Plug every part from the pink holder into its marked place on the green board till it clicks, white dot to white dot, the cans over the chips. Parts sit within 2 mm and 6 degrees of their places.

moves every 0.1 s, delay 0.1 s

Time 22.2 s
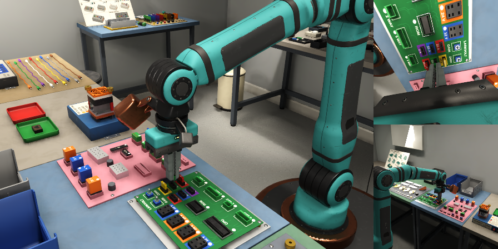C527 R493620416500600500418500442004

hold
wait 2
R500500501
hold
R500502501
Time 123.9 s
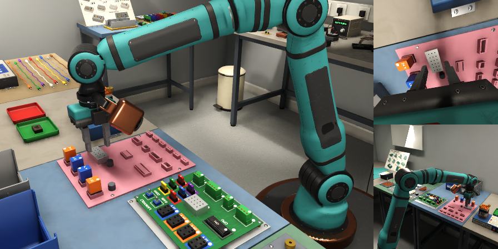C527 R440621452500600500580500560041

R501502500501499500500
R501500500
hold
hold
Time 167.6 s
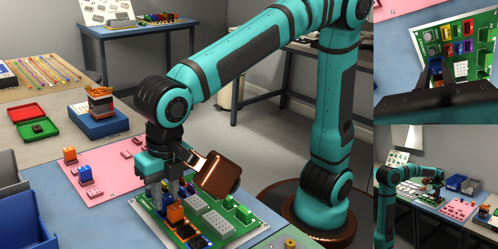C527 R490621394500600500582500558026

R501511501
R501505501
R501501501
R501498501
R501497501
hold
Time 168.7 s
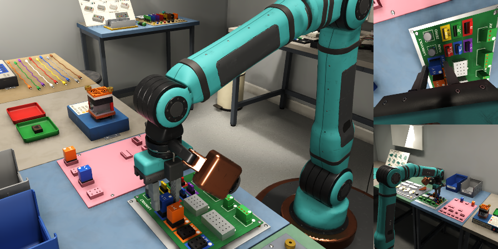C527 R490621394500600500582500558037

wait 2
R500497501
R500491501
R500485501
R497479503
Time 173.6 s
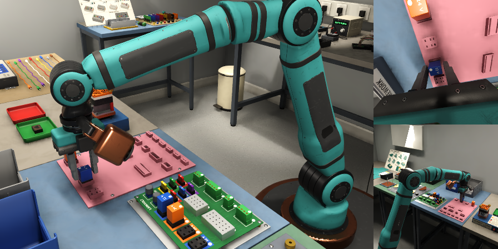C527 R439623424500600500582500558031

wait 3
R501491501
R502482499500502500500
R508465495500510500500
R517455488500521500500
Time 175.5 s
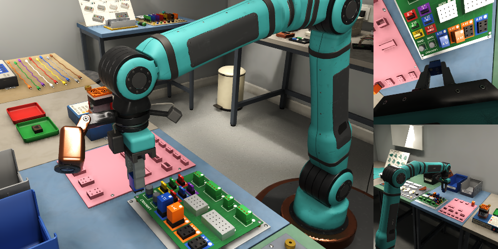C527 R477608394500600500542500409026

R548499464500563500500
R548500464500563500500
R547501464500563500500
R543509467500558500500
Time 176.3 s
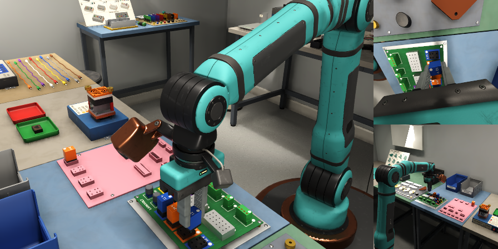C527 R504614372499600500424500435026

R503509499
R501503501
hold
hold
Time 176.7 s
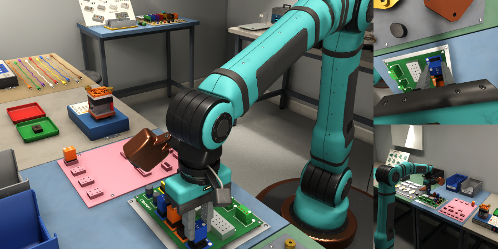C527 R506618370500600500418500442026

hold
hold
hold
R500499502
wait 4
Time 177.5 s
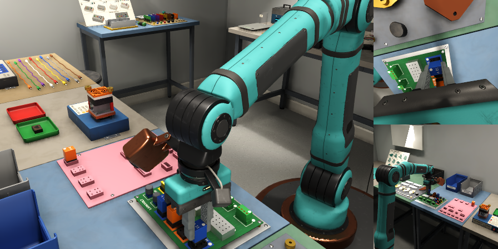C527 R506619371500600500418500442026

R501500501
R501501501
R501503501
R501506501
R501509501
R501512501
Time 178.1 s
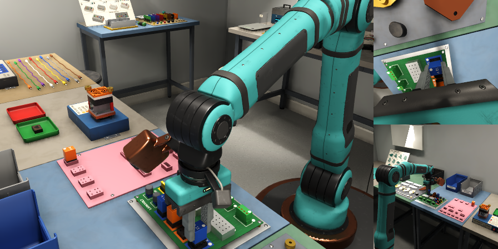C527 R506619371500600500418500442026

R501515501500500500500
R501518501
R500521501
R500521501
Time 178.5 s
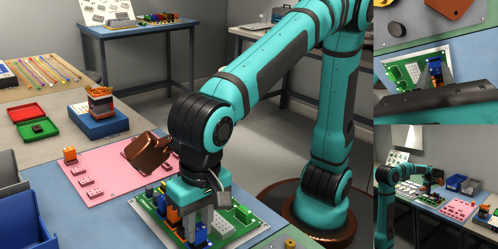C527 R506620371499600500418499442026

R500518501
R501511501
R501505501
R501501501
R501498501
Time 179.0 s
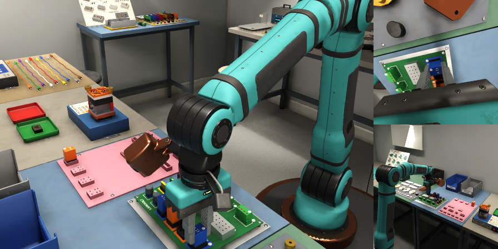C527 R506621371500600500418500442026

R501497501
hold
hold
R501497501500500500511
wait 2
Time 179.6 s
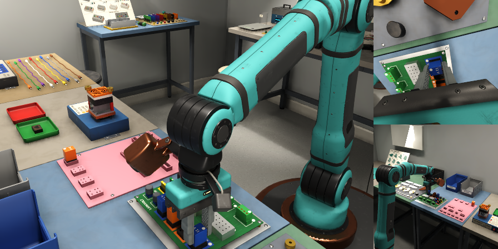C527 R506621371500600500418500442037

hold
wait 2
R500497501
R500491501
R500484502
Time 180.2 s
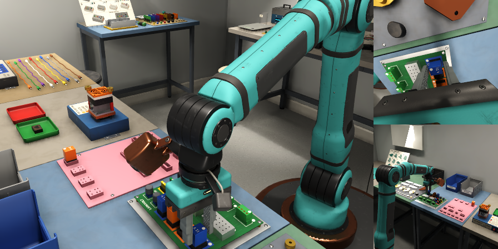C527 R506621371500600500418500442037

R497479504
R492478509
R480484520
R467491532
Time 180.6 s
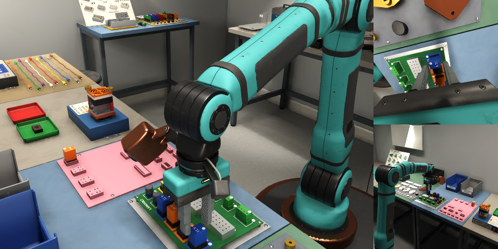C527 R505615372500600500418500442037

R454496543
R446498550
R443498553
R441499555
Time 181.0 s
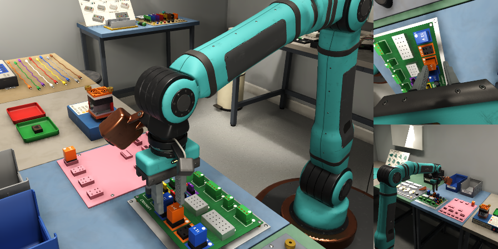C527 R490613385500600500418500442037

R441499555
R441499556
R441499556
R441498556
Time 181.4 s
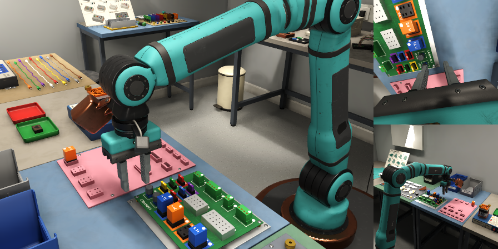C527 R471613402500600499419500442037

R440499555
R440498555
R441499555
R441499555
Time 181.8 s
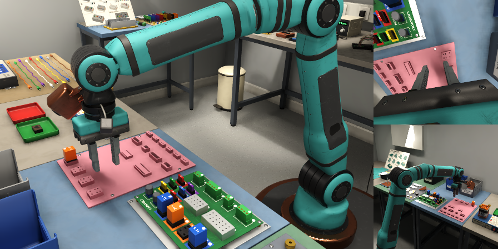C527 R452613420500600499418500442037

R441499555
R442499553
R449502548
R458504540
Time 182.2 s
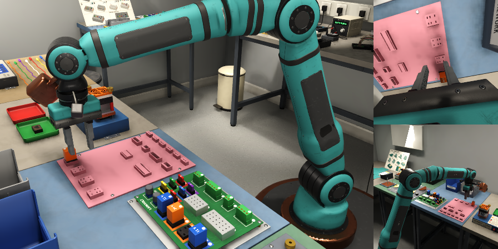C527 R432613438500600499418500442037

R472506527
R484507515
R494505506
R499503501
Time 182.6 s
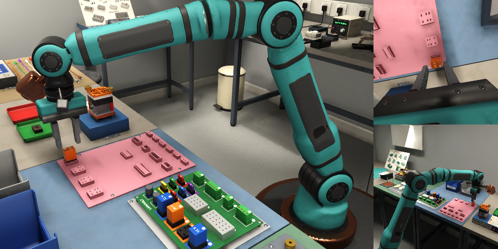C527 R423616447500600500418500442037

R501501500
hold
hold
hold
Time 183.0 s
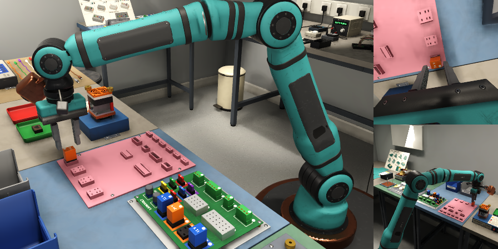C527 R423616447500600500418500442037

hold
hold
R501499499
R501499498
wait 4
R501501500
R501504500
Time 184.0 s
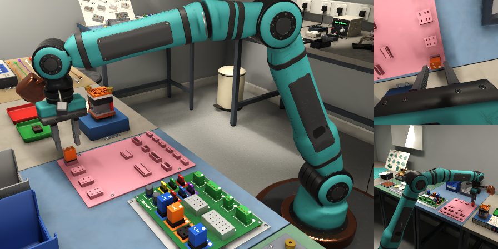C527 R423617446500600500418500442037

R501508499
R501512499
R501513499
R502512500
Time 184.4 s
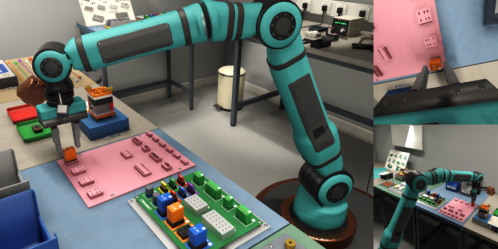C527 R423619446500600500418500442037

R502509500
R501505500
R501502500
hold
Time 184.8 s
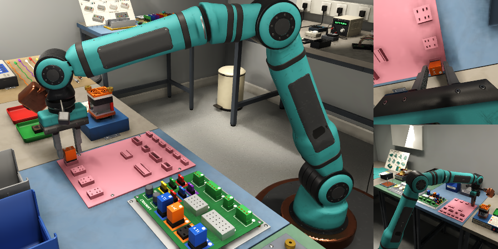C527 R423623446500600500418500442037

R501499500500500500462
hold
hold
hold
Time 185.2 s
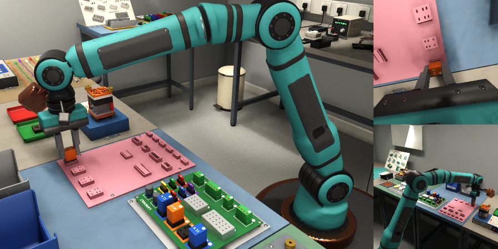C527 R423623446500600500418500442027

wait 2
R501491500
R503482499500498500500
R510466493500490500500
R519455484500479500500
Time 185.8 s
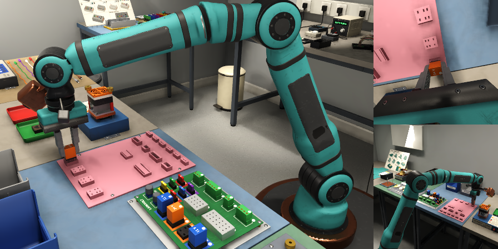C527 R423620446500600500419500441026

R534458471500463500500
R546471461500449500500
R555485453500438500500
R559494450500434500500
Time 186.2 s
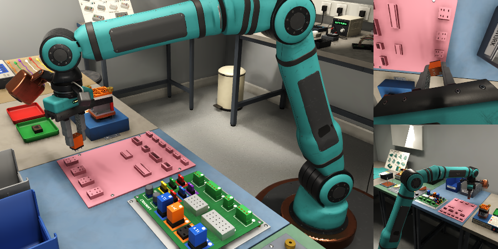C527 R433609437500600500450500413026

R559497449500432500500
R560499449499432500500
R560500449499432499500
R560500449499432499500
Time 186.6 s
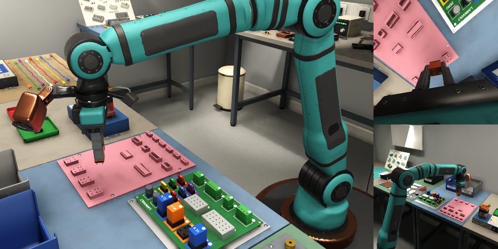C527 R452608420499600501524501403026

R560499449500432499500
R560499449500431499500
R560499449499431499500
R560500449499432499500
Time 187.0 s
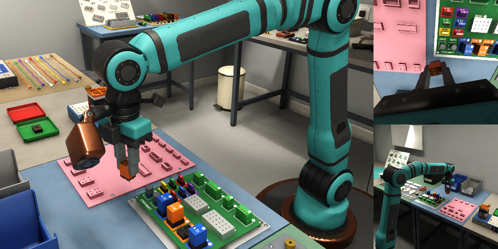C527 R471608404499600501585501447026

R560499449499432499500
R559499451500433499500
R553500455500439499500
R545503463500449499500
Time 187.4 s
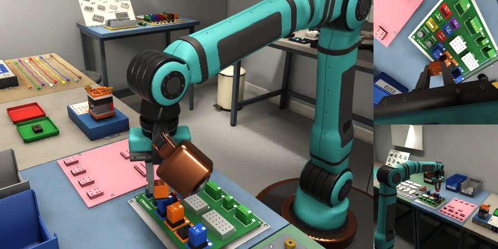C527 R490608387499600501598501521026

R531514474500465499500
R518524486500480499500
R507527494
R503523499
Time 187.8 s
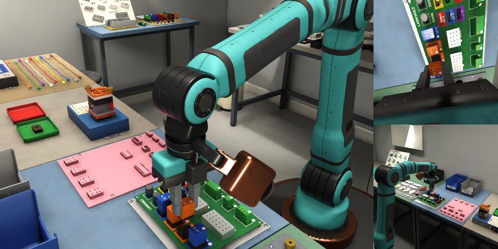C527 R500613378500600501582500557026

R501514501
R501507501499500500500
hold
R500499501
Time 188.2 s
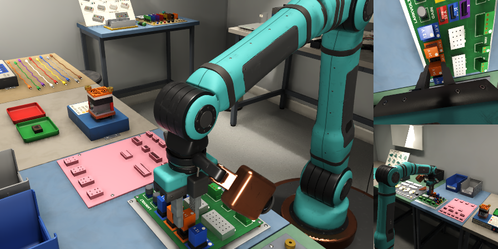C527 R501618378500600500582500558026

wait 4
R500498502
hold
hold
R500499502
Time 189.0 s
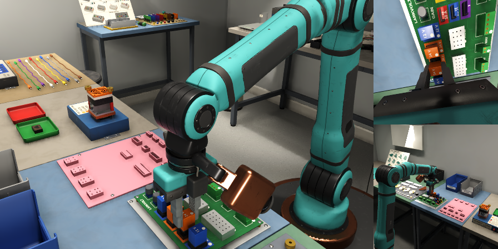C527 R500618378500600500582500558026

R500500502
R500502502
R501504501
R501507501
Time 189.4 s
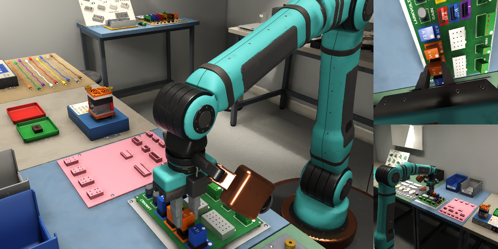C527 R500619379500600500582500558026

R501509501
R500511501
R500515501
R500518501
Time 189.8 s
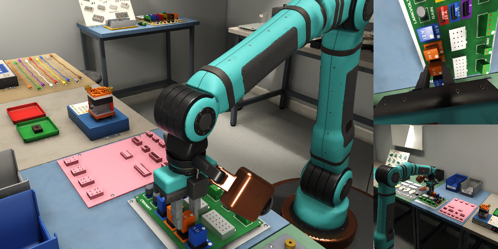C527 R500620379500600500582500558026

R500520501
R500520501
R501517501
R501511501
R501505501
R501501501
R501498501
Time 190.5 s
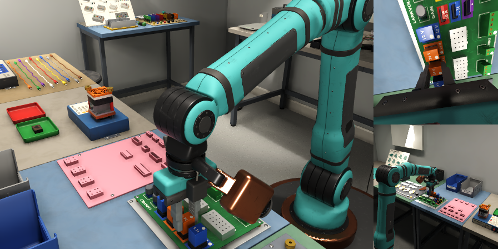C527 R500621379500600500582500558026

R501497501
hold
hold
R501497501500500500511
hold
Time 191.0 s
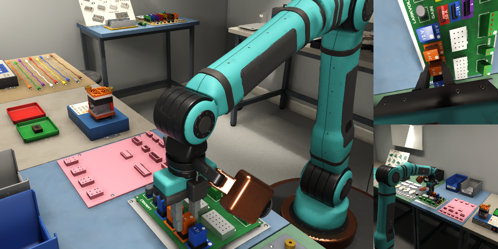C527 R500621379500600500582500558026

hold
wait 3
R500497501
R500493501
R500487501
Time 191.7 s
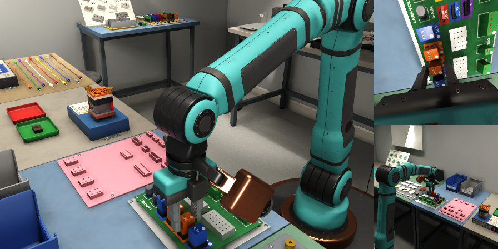C527 R500621379500600500582500558037

R501474501
R501462501
R501451501
R500448501
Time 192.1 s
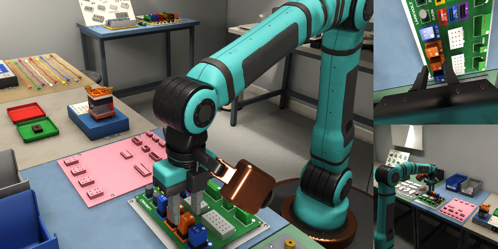C527 R500614379500600500582500558037

R500447501
R500450501500500500513
R501459501
R501471502
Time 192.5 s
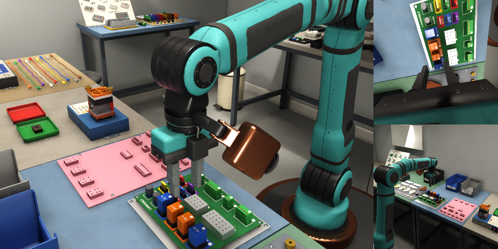C527 R500598378500600500582500558044

R501484502
hold
hold
hold
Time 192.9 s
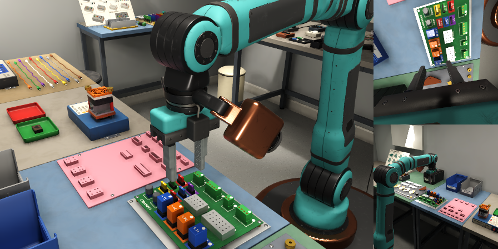C527 R500591379500600500582500558050

hold
hold
hold
hold
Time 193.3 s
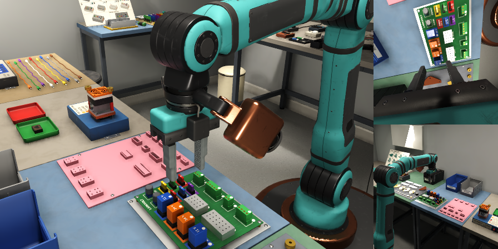C527 R500591379500600500582500558050

hold
hold
hold
hold
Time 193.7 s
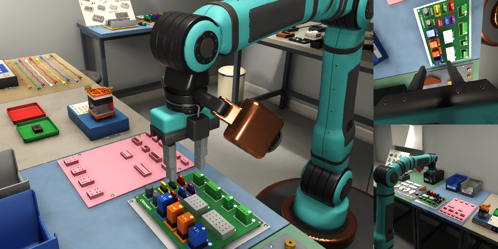C527 R500591379500600500582500558050

done
